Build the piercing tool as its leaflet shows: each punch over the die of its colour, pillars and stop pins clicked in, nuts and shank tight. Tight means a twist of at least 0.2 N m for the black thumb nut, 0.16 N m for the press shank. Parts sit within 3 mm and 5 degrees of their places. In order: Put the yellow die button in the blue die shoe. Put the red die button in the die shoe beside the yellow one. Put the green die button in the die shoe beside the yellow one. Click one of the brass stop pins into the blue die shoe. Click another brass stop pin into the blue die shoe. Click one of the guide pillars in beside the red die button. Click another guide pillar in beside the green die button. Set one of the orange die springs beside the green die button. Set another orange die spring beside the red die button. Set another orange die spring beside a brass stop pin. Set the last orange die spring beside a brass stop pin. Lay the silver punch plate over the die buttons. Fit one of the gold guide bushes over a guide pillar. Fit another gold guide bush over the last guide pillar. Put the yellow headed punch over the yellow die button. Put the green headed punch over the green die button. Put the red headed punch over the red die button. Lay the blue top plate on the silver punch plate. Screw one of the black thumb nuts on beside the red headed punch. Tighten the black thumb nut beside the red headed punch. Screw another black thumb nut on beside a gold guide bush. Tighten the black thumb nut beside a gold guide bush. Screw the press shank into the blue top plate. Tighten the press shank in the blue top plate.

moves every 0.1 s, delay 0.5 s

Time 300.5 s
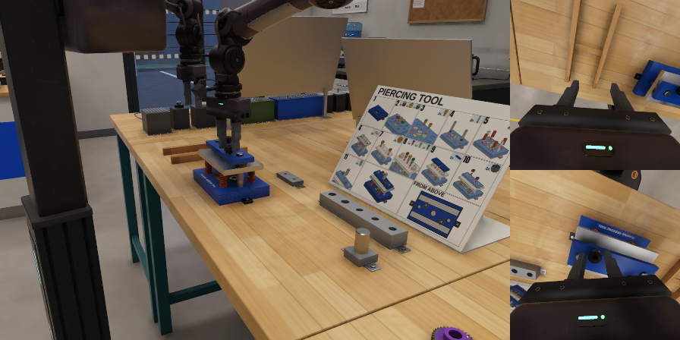C519 R483577493500600500424500565035e533483446 L449564572500600500559500419060e385463593

hold
hold
R500500499500477500500
R500500499500454500500e500491505
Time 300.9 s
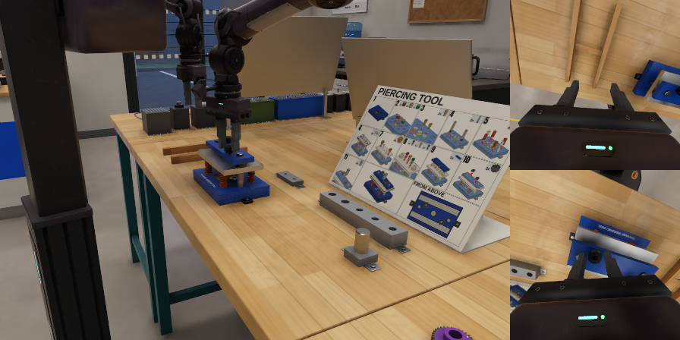C519 R482577492500600500423500564035e533483446 L449563572500600500559500419060e385463593

R500499499501446500500
R500499499501445500500e500488504
R500499498500445499500
R499499498500445499500e499487508
R499499499500445500500
